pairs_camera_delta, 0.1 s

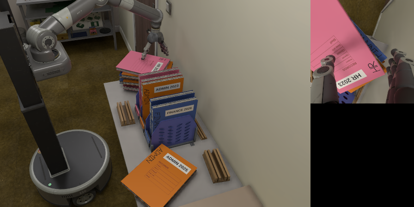R -6 -354 1850, -5 76 65, 85 -31 42, 152, tips 0 -93 176, 30 91 178, 0 91 178, -30 91 178. Base. Camera 1181, 1 -74 -67

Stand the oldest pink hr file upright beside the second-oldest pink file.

position x=+2 y=+10 z=+4 rotation rx=+0.0 ry=+0.6 rz=+0.5 thumb thumb_x=+0 thumb_y=+0 thumb_z=-1 index index_x=+0 index_y=+0 index_z=+0 middle middle_x=+0 middle_y=-1 middle_z=+0 ring ring_x=+0 ring_y=+0 ring_z=+0 | base forward=+0 left=+0 turn_left=+0.0
